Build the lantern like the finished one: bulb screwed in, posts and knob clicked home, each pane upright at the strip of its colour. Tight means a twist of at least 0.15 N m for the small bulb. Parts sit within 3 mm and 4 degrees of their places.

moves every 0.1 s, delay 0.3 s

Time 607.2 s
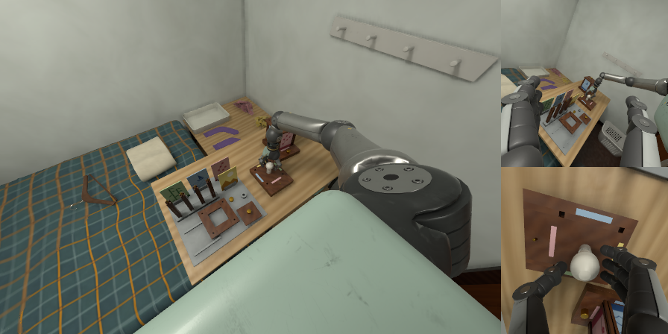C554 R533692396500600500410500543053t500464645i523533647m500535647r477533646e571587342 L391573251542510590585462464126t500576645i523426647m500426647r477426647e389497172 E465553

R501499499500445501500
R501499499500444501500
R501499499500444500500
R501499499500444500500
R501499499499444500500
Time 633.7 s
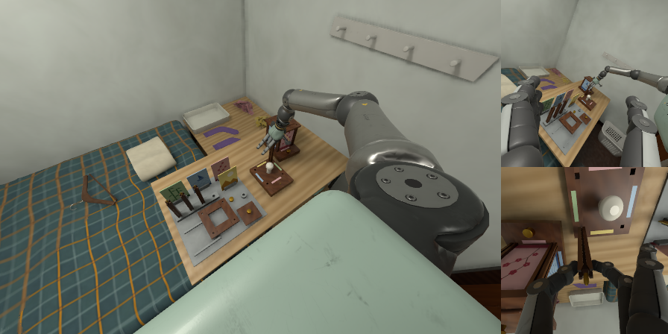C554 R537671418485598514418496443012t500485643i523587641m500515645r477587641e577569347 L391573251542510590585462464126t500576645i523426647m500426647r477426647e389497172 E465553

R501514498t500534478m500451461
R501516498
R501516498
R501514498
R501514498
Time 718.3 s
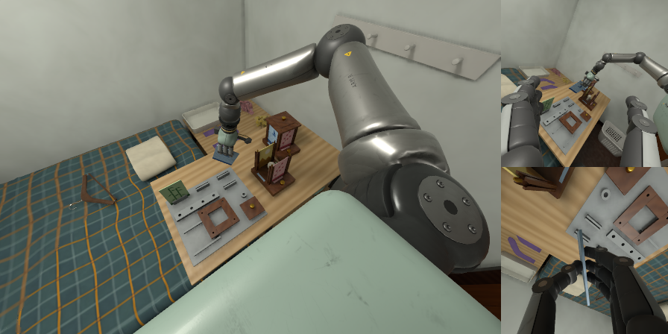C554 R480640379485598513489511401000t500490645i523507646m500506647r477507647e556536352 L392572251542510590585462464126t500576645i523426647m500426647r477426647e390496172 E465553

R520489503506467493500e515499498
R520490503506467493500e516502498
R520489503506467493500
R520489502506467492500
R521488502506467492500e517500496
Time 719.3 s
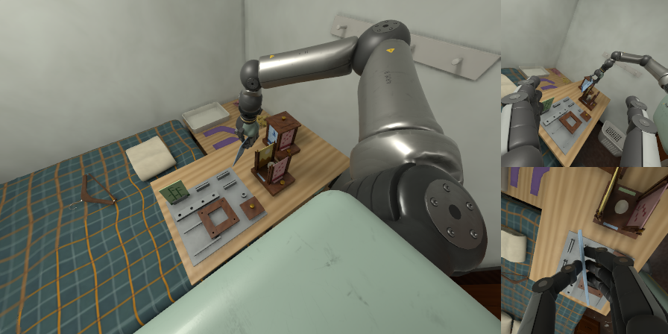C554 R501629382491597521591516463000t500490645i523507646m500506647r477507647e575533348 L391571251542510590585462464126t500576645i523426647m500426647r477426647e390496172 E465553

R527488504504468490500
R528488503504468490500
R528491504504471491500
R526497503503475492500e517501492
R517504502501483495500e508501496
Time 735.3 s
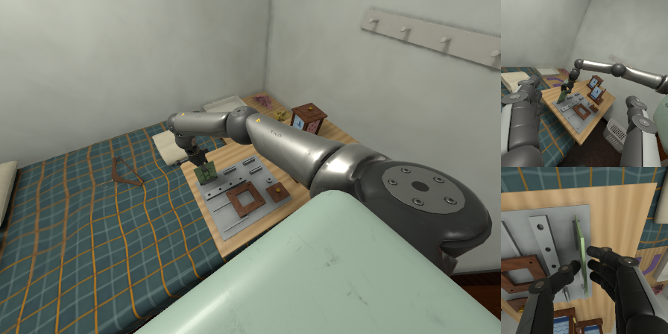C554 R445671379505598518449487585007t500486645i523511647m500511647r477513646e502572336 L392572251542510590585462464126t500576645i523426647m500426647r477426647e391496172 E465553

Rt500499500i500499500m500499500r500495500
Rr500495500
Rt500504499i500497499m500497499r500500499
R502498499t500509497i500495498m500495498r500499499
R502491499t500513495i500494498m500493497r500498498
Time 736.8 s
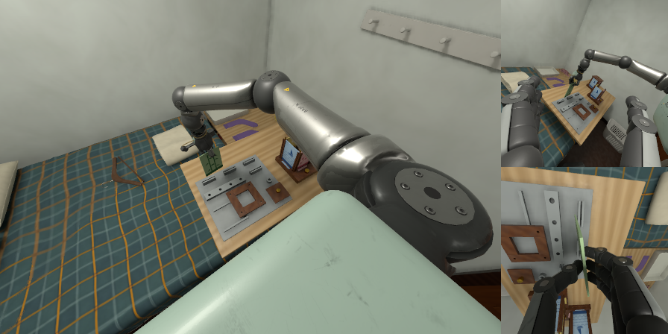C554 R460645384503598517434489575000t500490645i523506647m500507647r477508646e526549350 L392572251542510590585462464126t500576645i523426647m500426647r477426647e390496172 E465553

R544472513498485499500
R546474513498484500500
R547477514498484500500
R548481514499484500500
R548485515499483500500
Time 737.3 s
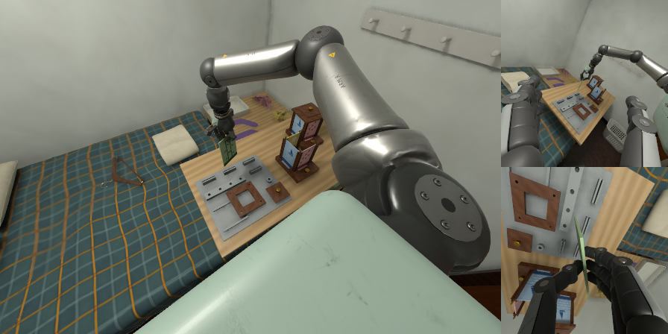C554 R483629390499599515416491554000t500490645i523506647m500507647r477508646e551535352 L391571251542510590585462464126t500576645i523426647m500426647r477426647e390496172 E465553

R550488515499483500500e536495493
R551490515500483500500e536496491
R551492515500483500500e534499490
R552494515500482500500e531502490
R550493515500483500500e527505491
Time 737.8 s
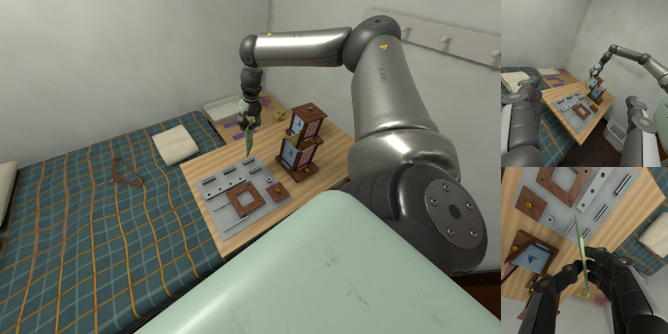C554 R509621398494599512404491525000t500490645i523506647m500507647r477508646e574532348 L391572251542510590585462464126t500576645i523426647m500426647r477426647e390496172 E465553

R551493515500483500500
R550493515500483500500
R551493515500484501500
R550493515501485501500
R550493515501485501500
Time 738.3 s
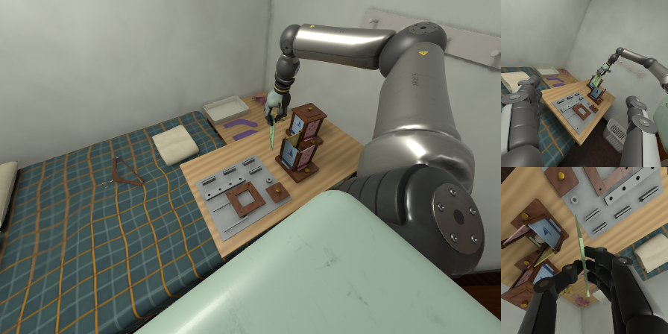C554 R536618406490599510401490493000t500490645i523506647m500507647r477508646e589535342 L391572251542510590585462464126t500576645i523426647m500426647r477426647e389497172 E465553

R550493514501485500500
R550493515501486500500e498497500
R549494515501487500500e491496504
R548495514501488500500e484497508
R544501512501490500500e480501511
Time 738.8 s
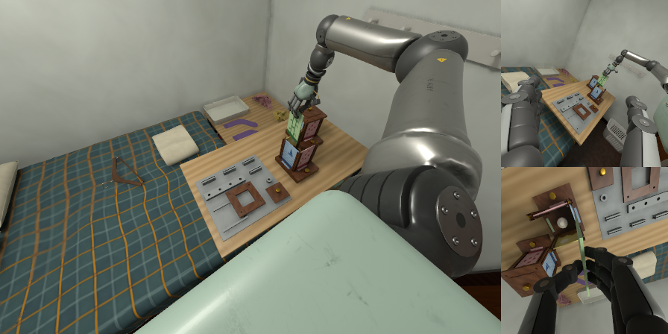C554 R564615414485599507407488465000t500490645i523506647m500507647r477508646e594535339 L391572251542510590585462464126t500576645i523426647m500426647r477426647e389497172 E465553

R535505511501492500500
R522510506501495500500
R508511502
R502507499
R500501498
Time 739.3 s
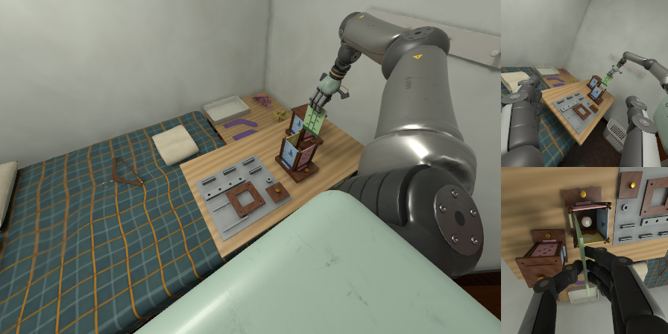C554 R586616421483598505415488448000t500490645i523506647m500507647r477508646e585537344 L391572251542510590585462464126t500576645i523426647m500426647r477426647e389496172 E465553

Ri500495498m500491496
hold
hold
hold
R499499498500499500500
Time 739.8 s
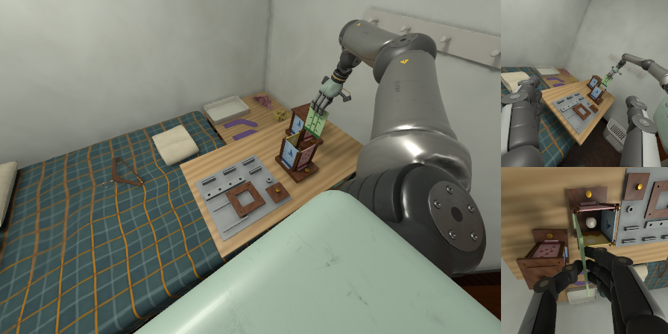C554 R588619422483598506415488448000t500490645i523506647m500507647r477508646e585538344 L391572251542510590585462464126t500576645i523426647m500426647r477426647e389496172 E465553

hold
R499498497
hold
hold
hold
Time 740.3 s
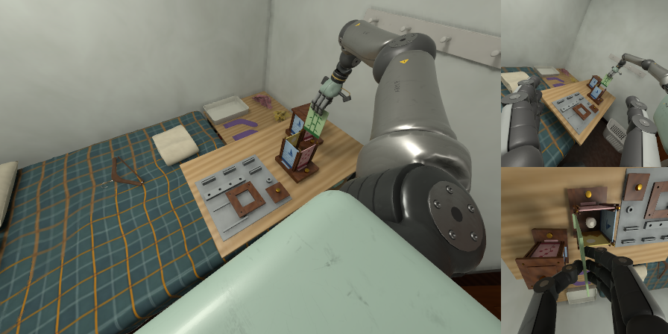C554 R587619422483598506416488447000t500490645i523506647m500507647r477508646e585538344 L391572251542510590585462464126t500576645i523426647m500426647r477426647e389496172 E465553

R500500498500501500500
R499502497501503501500
R499503497501504502500
R500503497
R500504498
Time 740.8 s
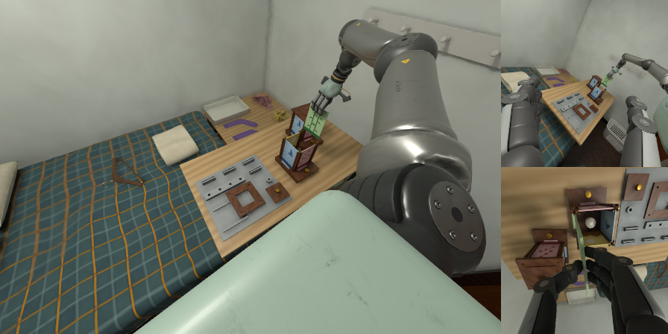C554 R587619421483598506415488448000t500490645i523506647m500507647r477508646e587538343 L391572251542510590585462464126t500576645i523426647m500426647r477426647e389496172 E465553

R499504498
R499504498
R500504498
R500504498
R500504498
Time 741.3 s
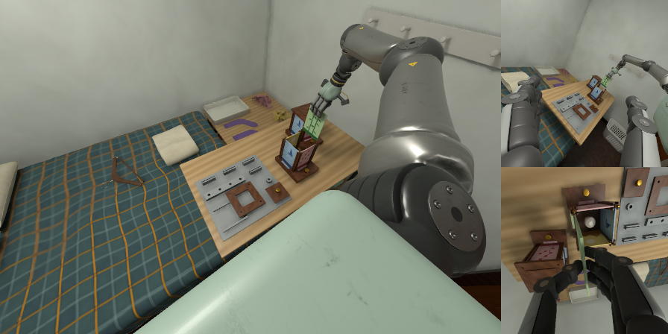C554 R587622421481598507414487451000t500490645i523506647m500507647r477508646e589540342 L391572251542510590585462464126t500576645i523426647m500426647r477426647e389496172 E465553

R500504499501501500500
R500504499
R500504498500500500500
R500504498
R500504498
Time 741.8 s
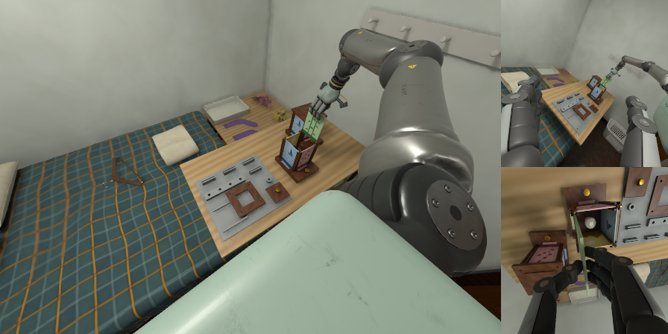C554 R587625421481598508414487451000t500490645i523506647m500507647r477508646e590541342 L391572251542510590585462464126t500576645i523426647m500426647r477426647e389496172 E465553

R499504498
R500503498
hold
hold
hold
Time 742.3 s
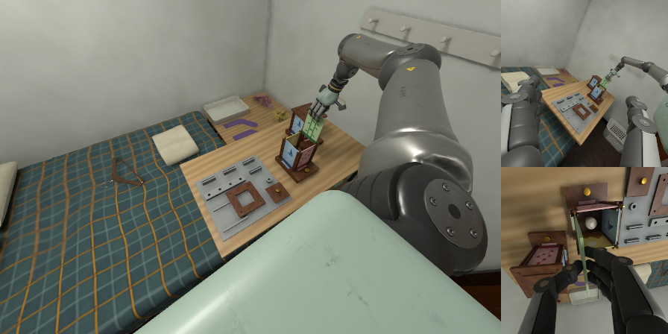C554 R587628421481598507414487451000t500490645i523506647m500507647r477508646e590542342 L391572251542510590585462464126t500576645i523426647m500426647r477426647e389496172 E465553

R499510498
R499522498e497516503
R500533499e495522505
R500539499
R499542499
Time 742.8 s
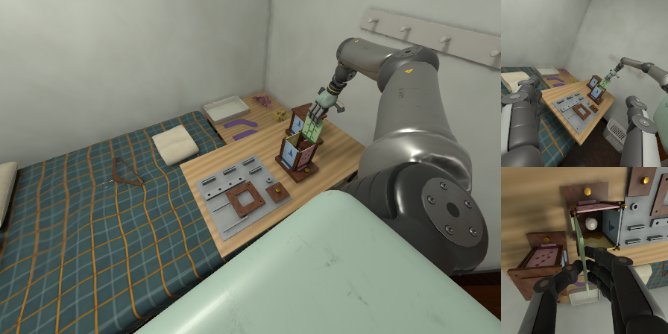C554 R586633421481598507414487451000t500490645i523506647m500507647r477508646e590545343 L391572251542510590585462464126t500576645i523426647m500426647r477426647e389496172 E465553

R499541499
R499540498
R499535498
R498528498
R498518499
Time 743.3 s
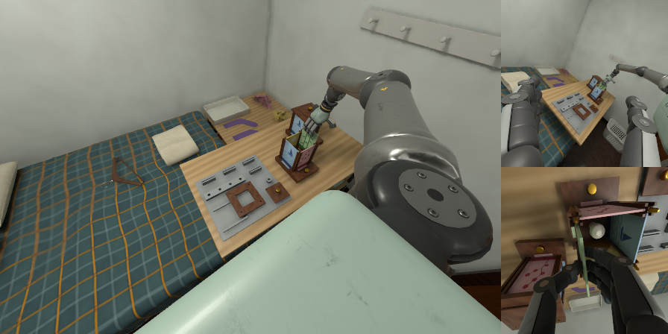C554 R586655421482598507414487451000t500490645i523506647m500507647r477508646e585558345 L391572251542510590585462464126t500576645i523426647m500426647r477426647e389496172 E465553

R498510499
R498505498
R498502498
hold
hold
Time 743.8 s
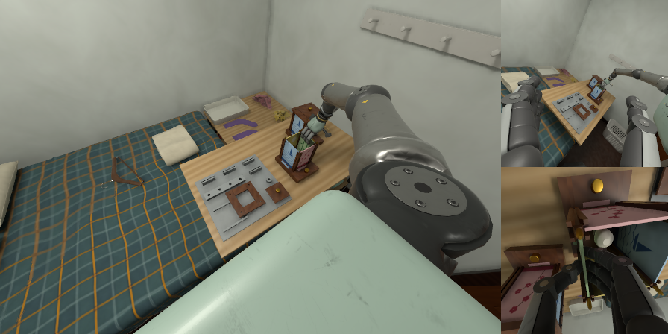C554 R587666421482598507414488451000t500490645i523506646m500506647r477508646e582565346 L391572251542510590585462464126t500576645i523426647m500426647r477426647e389496172 E465553

hold
R498500498t500505498i500498499m500496498r500497499
R498498498t500499500i500499500m500499500r500499500
R499491498i500501500m500501500r500501500
R500482497
R497469493t500501499i500502500m500502500r500502500
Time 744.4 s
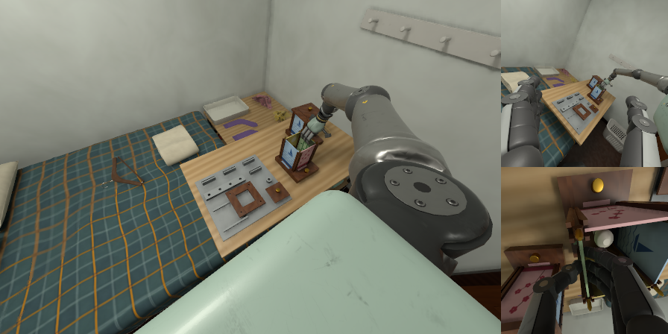C554 R586665421482598508414488451000t500489645i523506646m500506647r477508646e582565346 L391572251542510590585462464126t500576645i523426647m500426647r477426647e389496172 E465553

R490462487t500500499i500502500m500502500r500502500
R476467477499500500500t500497499i500506500m500506500r500505500
R465477469498499499500t500493499i500510500m500510500r500509500
R458486466t500490500i500512500m500512500r500511500
R456492466499499499500t500489500i500513500m500512500r500513500
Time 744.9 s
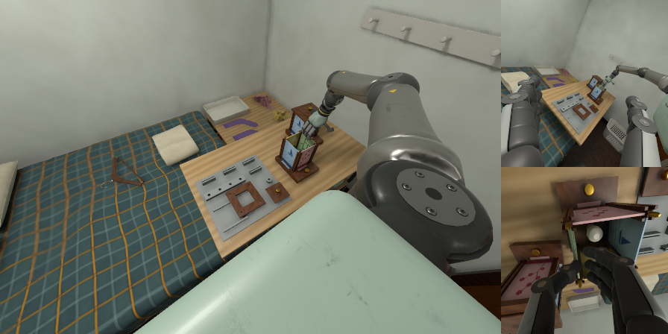C554 R581652416482598507414488451004t500487645i523508646m500509647r477510646e594554340 L391572251542510590585462464126t500576645i523426647m500426647r477426647e389496172 E465553

R457496466499500499500t500488500i500513500m500512500r500513500e510495493
R456497465498500499500t500487500i500513500m500512500r500513500
R456499464498499499500t500487500i500513500m500512500r500512500
R456500464498499499500t500487500i500512500m500512500r500512500
R456499465498499499500t500487500i500512500m500512500r500512500
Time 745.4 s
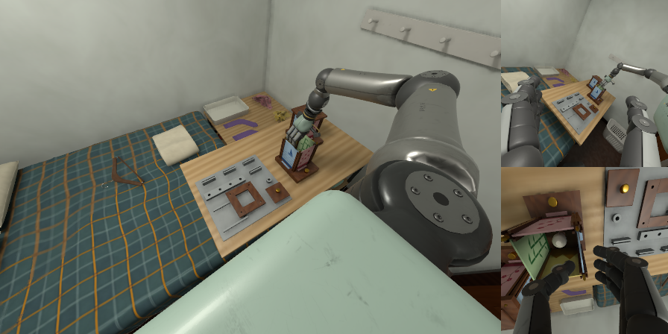C554 R558648399484599505414489451035t500473645i523526646m500526647r477527646e603551335 L391573251542510590585462464126t500576645i523426647m500426647r477426647e389497172 E465553

R457499465t500491500r500508500
R458500466499500499500e484497511 Le501500500
R458502465498499499500e480496513
R458505467498499499500
R458511467
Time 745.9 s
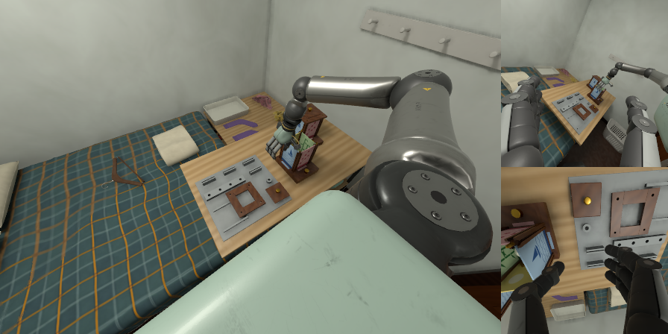C554 R534649380487599503414490450064t500458645i523541647m500540647r477541646e598551338 L391572251542510590585462464126t500576645i523426647m500426647r477426647e389497172 E465553

R459517467498500499500
R462524468498499498500
R465529471e461512515
R467533473499499499500e460513513
R469535475
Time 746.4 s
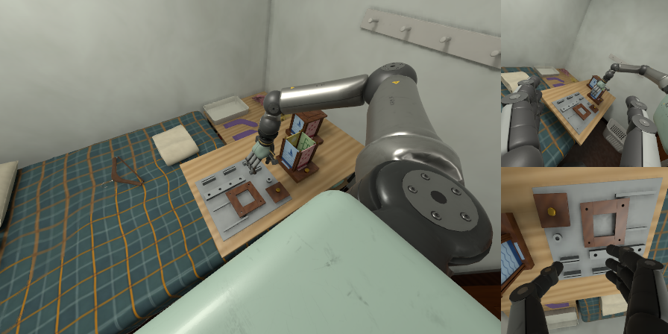C554 R511655364490599499414491449066t500457645i523541646m500541647r477541646e583553347 L391572251542510590585462464126t500576645i523426647m500426647r477426647e390496172 E465553

R471536476499500500500
R471538476499500500500
R473539478499500499500
R477538480
R482533485500499500500
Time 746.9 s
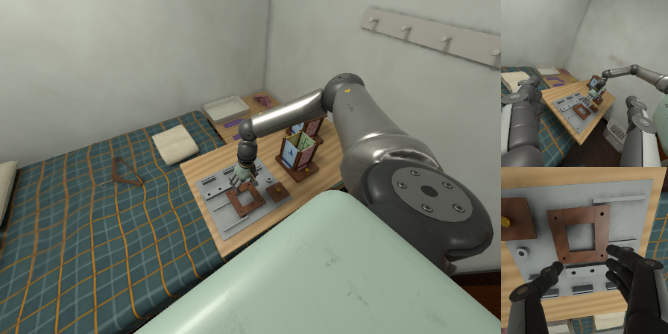C554 R493675350492600497414492449066t500457645i523541646m500541647r477541646e561563352 L391571251542510590585462464126t500576645i523426647m500426647r477426647e390496172 E465553

R489526491
R496518496e488508497
R501509499e494503498
hold
hold
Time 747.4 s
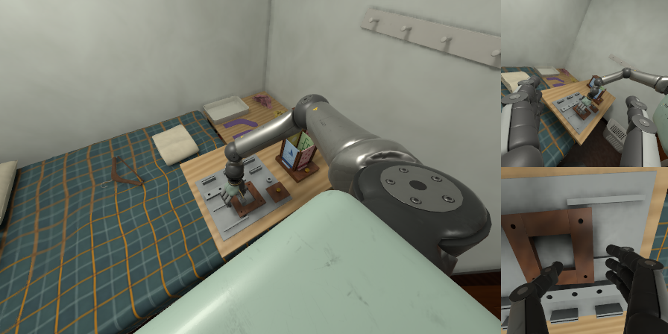C554 R485692344493600496415492448066t500457645i523541646m500541647r477541646e548574350 L391571251542510590585462464126t500576645i523426647m500426647r477426647e390496172 E465553

hold
hold
hold
R502499500
hold
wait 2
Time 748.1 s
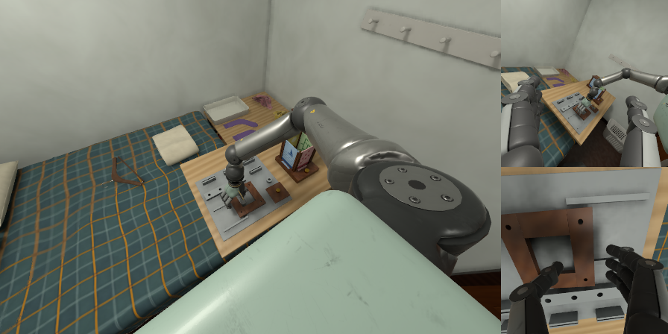C554 R485693344493600496415492448066t500457645i523541646m500541647r477541646e548575350 L391572251542510590585462464126t500576645i523426647m500426647r477426647e390497172 E465553

R501508499t500503500i500496500m500497500r500496500
R500516499499501501500t500507500i500493500m500493500r500493500
R500519498t500510500i500490500m500490500r500490500
R500516498500500501500t500512500i500489500m500488500r500488500
R500509498t500512500i500488500m500488500r500488500
R501502499t500503499i500499500m500498499r500499500
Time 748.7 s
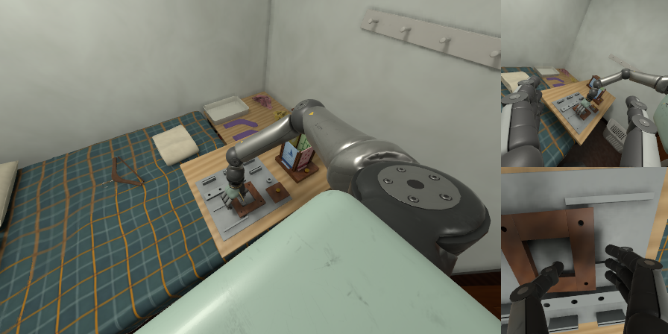C554 R485698344492600496414491449059t500460645i523537647m500537647r477537646e547578349 L391572251542510590585462464126t500576645i523426647m500426647r477426647e390496172 E465553

Rt500512497i500494499m500494498r500495499
Rt500520494i500491498m500490497r500491498
R501500500t500527490i500485496m500485496r500485496
Rm500485496
Rt500525490i500486496m500484496r500486496
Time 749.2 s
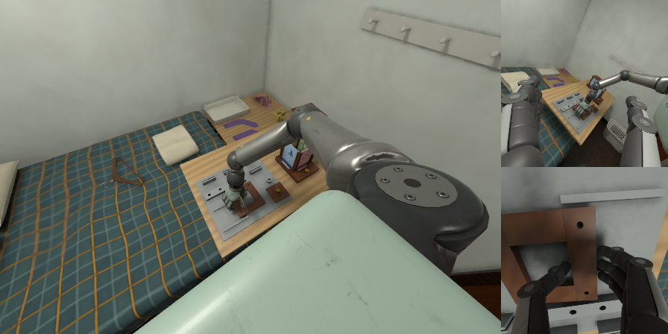C554 R484701343492600496415491449037t500472644i523527646m500527646r477527646e546580348 L391572251542510590585462464126t500576645i523426647m500426647r477426647e390496172 E465553

hold
R501498500t500524491r500486497
R502490500
R504480502
R509470506
R514461510500500499500e518475507
R518455514e521469507
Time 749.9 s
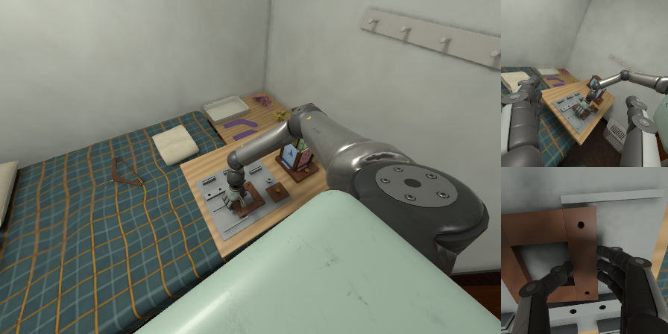C554 R485699343492600496415491449034t500474644i523526646m500526646r477526646e548578349 L391572251542510590585462464126t500576645i523426647m500426647r477426647e390496172 E465553

R520453516500500499500
R522453517501500498500
R523453518
R523454519
R525455520500500498500
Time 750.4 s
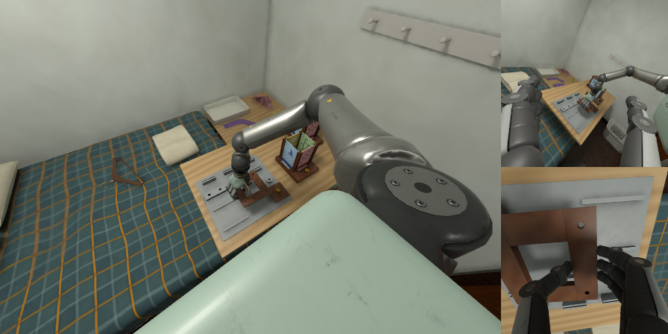C554 R493676350492600496414491449034t500474644i523526646m500525646r477526646e562563352 L391572251542510590585462464126t500576645i523426647m500426647r477426647e390496172 E465553

R528459522e524477496
R530465525501500498500e524481494
R535471529e523485491
R538478531501500498500
R541486533
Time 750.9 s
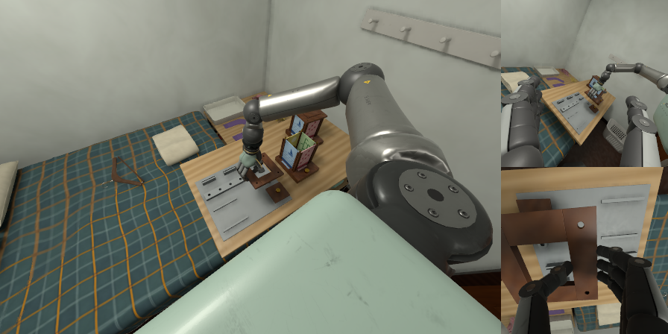C554 R507653361494600497414494449034t500474644i523526646m500525646r477526646e577550349 L391572251542510590585462464126t500576645i523426647m500426647r477426647e390496172 E465553

R540493534
R542497535501500498500
R541498534e507497496
R542499534501500498500
R541499533501500498500
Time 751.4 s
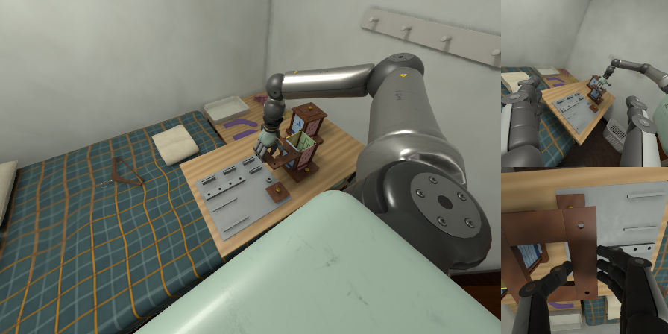C554 R528644379496600498414495449034t500474644i523526646m500525646r477526646e589547343 L391571251542510590585462464126t500576645i523426647m500426647r477426647e390496172 E465553

R541500533
R540501534
R536506529501500499500
R530510524502500498500
R518513514
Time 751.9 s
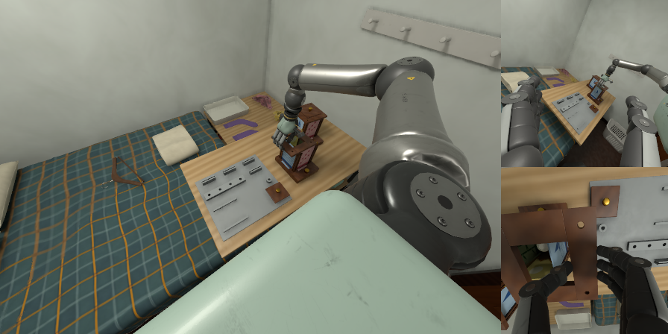C554 R551645397498600498414497449034t500474644i523526646m500525646r477526646e591548343 L391572251542510590585462464126t500576645i523426647m500426647r477426647e389497172 E465553

R506513505
R501507500
hold
R500498498
hold
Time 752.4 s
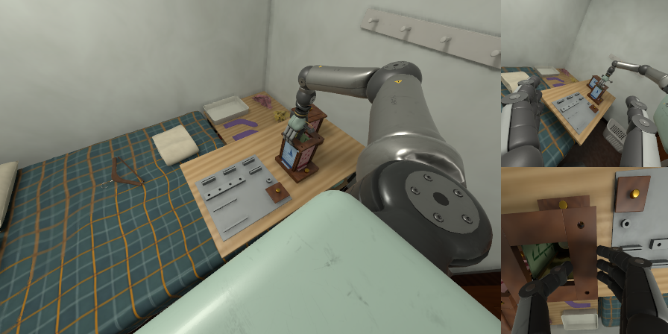C554 R561652406500600499414499448034t500474644i523526646m500525646r477526646e588551344 L391572251542510590585462464126t500576645i523426647m500426647r477426647e389496171 E465553

hold
hold
R499498498
hold
hold
hold
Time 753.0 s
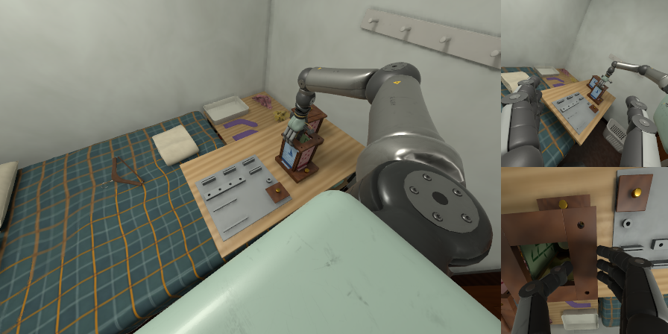C554 R561652406500600500414500449034t500474644i523526646m500525646r477526646e588551344 L391572251542510590585462464126t500576645i523426647m500426647r477426647e389496172 E465553

R500500499
R500502498501501501500
R500504498
R500504498
R500504499501500500500
R500504499
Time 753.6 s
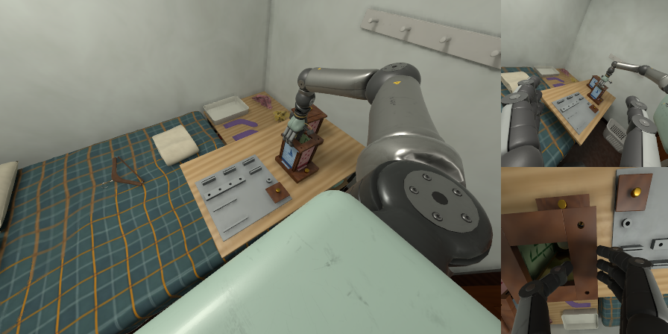C554 R561653406499600500414499449034t500474644i523526646m500525646r477526646e589552343 L391572251542510590585462464126t500576645i523426647m500426647r477426647e389496172 E465553

R500504498
R500504499
R500504499
R500504498
R501503498
